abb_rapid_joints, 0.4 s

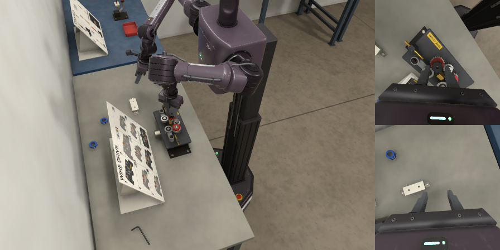R joints 94 90 -124 128 -47 -34 -50, 386 -358 120, 39 -10 -92, -25 -97 0, 51. L joints 107 -8 -124 114 -50 2 -110, 285 -49 121, 0 -1 -100, -67 74 -1, 37. Torso joints 889. Base. Camera 538 904 1224, -21 -60 -77, -94 34 0
T_ROB_R: MoveAbsJ [94.2,90.2,-124.0,127.8,-46.6,-34.3,-50.1], vmax, fine, tool0;
T_ROB_R: g_MoveTo 50.5;
T_ROB_L: MoveAbsJ [107.3,-8.1,-123.6,113.8,-50.0,1.7,-110.2], vmax, fine, tool0;
T_ROB_L: g_MoveTo 36.9;
Set_torso [888.7];
Set_base [0.0,0.0,0.0];

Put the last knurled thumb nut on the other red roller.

T_ROB_R: MoveAbsJ [92.2,98.9,-120.8,129.9,-58.4,-25.6,-51.2], vmax, fine, tool0;
T_ROB_R: g_MoveTo 45.5;
T_ROB_L: MoveAbsJ [108.9,3.9,-125.1,123.2,-53.7,-5.1,-90.0], vmax, fine, tool0;
Set_base [0.1,0.0,0.0];
